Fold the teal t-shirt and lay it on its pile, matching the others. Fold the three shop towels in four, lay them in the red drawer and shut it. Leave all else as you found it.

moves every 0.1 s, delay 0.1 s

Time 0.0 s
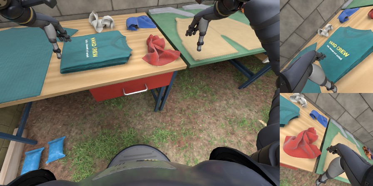C556 R557563360500600500489500599096t515488623i521606624m504606625r487607622l472604602e615559297 L423563348500600500511500401096t515512623i521394624m504394625r487393622l472396602e375555275 E494555

hold
E510497
E535489
E568478
E598468
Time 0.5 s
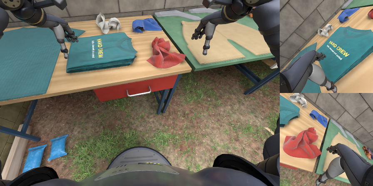C555 R567563354500600500497500600096t515488623i521606624m504606625r487607622l472604602e620560288 L432563353500600500503500400096t515512623i521394624m504394625r487393622l472396602e379555284 E499554

E615462
E614462
E596468
E563479
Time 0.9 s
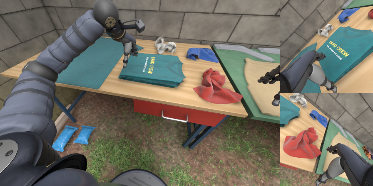C546 R617567308500600500543500590096t515488623i521606624m504606625r487607622l472604602e633563224 L496567368500600500457500410096t515512623i521394624m504394625r487393622l472396602e417559332 E526545

hold
hold
hold
hold
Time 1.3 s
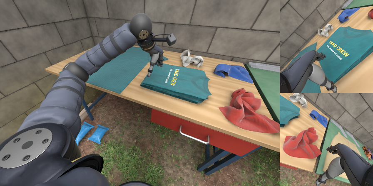C542 R628568288500600500557500582096t515488623i521606624m504606625r487607622l472604602e631564202 L519568367500600500443500418096t515512623i521394624m504394625r487393622l472396602e435560343 E535542

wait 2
E499500
E488499
E464496
E431493
E399489
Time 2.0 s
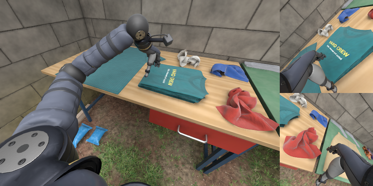C542 R625568294500600500553500585096t515488623i521606624m504606625r487607622l472604602e632564209 L512568367500600500447500415096t515512623i521394624m504394625r487393622l472396602e429560340 E532542

E375487
E360485
E358485
E367486
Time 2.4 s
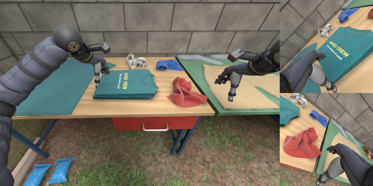C539 R579569345500600500506500600096t515488623i521606624m504606625r487607622l472604602e625565273 L444569356500600500494500400096t515512623i521394624m504394625r487393622l472396602e384561292 E504539

E389488
E420491
E454495
hold
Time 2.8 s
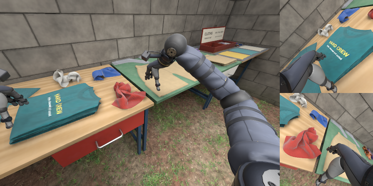C536 R510570368500600500456500590096t515488623i521606624m504606625r487607622l472604602e586567329 L388570311500600500544500410096t515512623i521394624m504394625r487393622l472396602e367562226 E474535

hold
hold
hold
hold
hold
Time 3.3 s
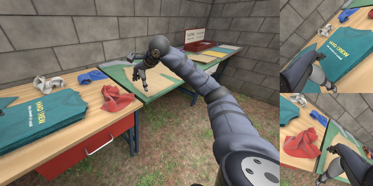C536 R500571368500600500450500586096t515488623i521606624m504606625r487607622l472604602e578567335 L382571302500600500550500414096t515512623i521394624m504394625r487393622l472396602e367563216 E470535

R500499500 L500499500
R500496500e500497500 L500496500e500497500
R500492500e500491500 L500492500e500491500
R500487500e501486500 L500487500e500486499
R500481500e500483500 L500481499e500483500
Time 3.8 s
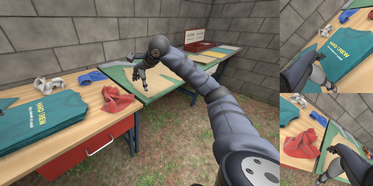C536 R500570368500600500450500586096t515488623i521606624m504606625r487607622l472604602e578567335 L382570302500600500550500414096t515512623i521394624m504394625r487393622l472396602e367563216 E470535

R500477500e499479500 L500477499e500479501
R500474499e499476501 L500474500e501477502
R501476499e499478500 L500476500e500478501
R500478500e500479500 L501478500e500478500
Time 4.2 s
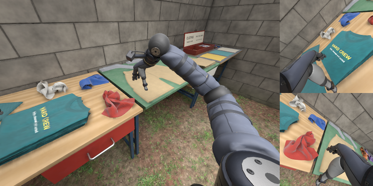C536 R500569368500600500450500586096t515488623i521606624m504606625r487607622l472604602e578567335 L382569302500600500550500414096t515512623i521394624m504394625r487393622l472396602e367563217 E470535

R500478500e500478500 L500478500e500478500
R500478500e500478500 L500478500e500478500
R500478500e500478500 L500479500e500478500
R500479500e500478500 L500479500e500478500
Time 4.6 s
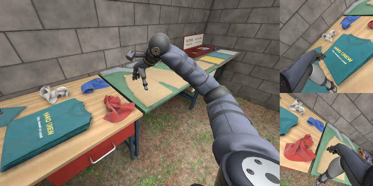C536 R500569368500600500450500586096t515488623i521606624m504606625r487607622l472604602e577567335 L382569302500600500550500414096t515512623i521394624m504394625r487393622l472396602e367563217 E470535

R500480500e501480500 L500480500e500480500
R500483500e500483500 L500483500e500483500
R500484500e500484500 L500484500e500484500
R500483500e500483500 L500483500e500483500
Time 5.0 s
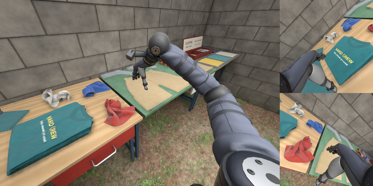C536 R500568368500600500450500586096t515488623i521606624m504606625r487607622l472604602e577567335 L382569302500600500550500414096t515512623i521394624m504394625r487393622l472396602e367562217 E470535

R501482500e500483500 L500482499e500483500
R501483500e500484500 L500483499e500483500
R500485500e500485500 L500485500e500485500
R500485500e500485500 L500485500e500485500
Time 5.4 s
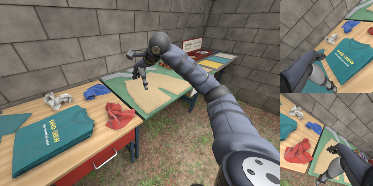C536 R500568368500600500450500586096t515488623i521606624m504606625r487607622l472604602e577566335 L382568302500600500550500414096t515512623i521394624m504394625r487393622l472396602e367562217 E470535

R500485500e500485500 L500485500e500485500
R500485499e500485500 L500485500e500485500
R500486499e500486500 L501486500e500486500
R500486500e500486500 L501486500e500486500
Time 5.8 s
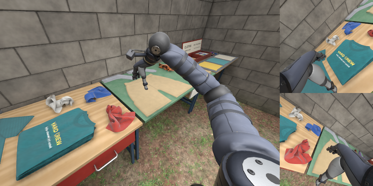C536 R500568368500600500450500586096t515488623i521606624m504606625r487607622l472604602e577566335 L382568302500600500550500414096t515512623i521394624m504394625r487393622l472396602e367562217 E470535

R500486500e500486500 L500486500e500486500
R500486500e500486500 L500486500e500486500
R500487500e500486500 L500486500e500486499
R500489500e501487499 L500489499e500487499
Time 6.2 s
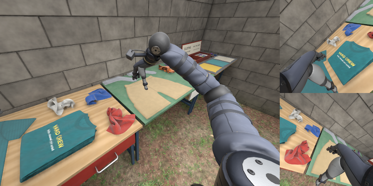C536 R500568368500600500450500586096t515488623i521606624m504606625r487607622l472604602e577566335 L382568302500600500550500414096t515512623i521394624m504394625r487393622l472396602e367562217 E470535

R500493500e503490498 L500493499e499491497
L500498500
hold
R500500500
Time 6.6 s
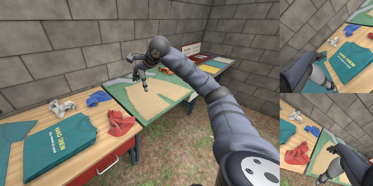C535 R500571368500600500450500587096t515488623i521606624m504606625r487607622l472604602e578567335 L382571302500600500550500414096t515512623i521394624m504394625r487393622l472396602e367563217 E470535

hold
hold
E505501
E523505
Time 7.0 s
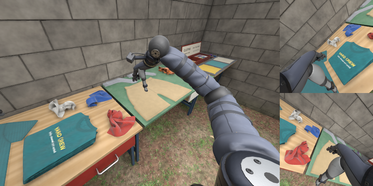C536 R500571368500600500450500587096t515488623i521606624m504606625r487607622l472604602e578567335 L382571302500600500550500414096t515512623i521394624m504394625r487393622l472396602e367563217 E470535

E552511
E584518
E613525
E635529
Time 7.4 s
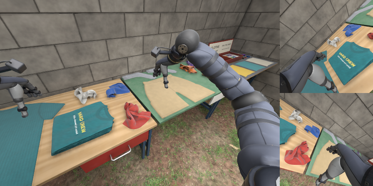C539 R534569364500600500472500596096t515488623i521606624m504606625r487607622l472604602e602566313 L404569329500600500528500404096t515512623i521394624m504394625r487393622l472396602e369562249 E484538

E649532
E653533
E646532
E630529
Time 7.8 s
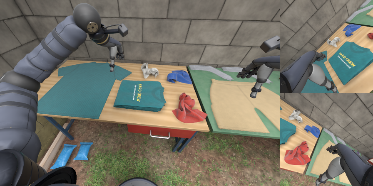C546 R609566318500600500535500594096t515488623i521606624m504606625r487607622l472604602e633562236 L484566368500600500465500406096t515512623i521394624m504394625r487393622l472396602e408558324 E521546

E605523
E573516
hold
hold
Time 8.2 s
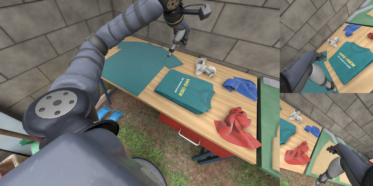C552 R637564264500600500572500570096t515488623i521606624m504606625r487607622l472604602e624560180 L545564362500600500428500430096t515512623i521394624m504394625r487393622l472396602e458556355 E546552

hold
hold
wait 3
B500500501
B500500506
